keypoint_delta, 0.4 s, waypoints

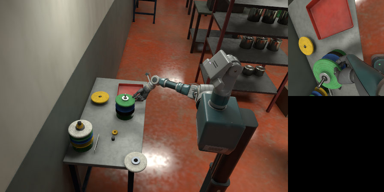R -16 1079 1316, -87 19 -46, 5 95 31, 7, tips 20 59 114, 22 84 126, 3 80 126, -10 40 66, -21 39 60. Base. Camera 1246, 4 63 78, 100 -6 0

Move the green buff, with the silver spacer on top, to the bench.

R497431497501519503502504500t502518484i500483499m500492499l500500500 B500500500
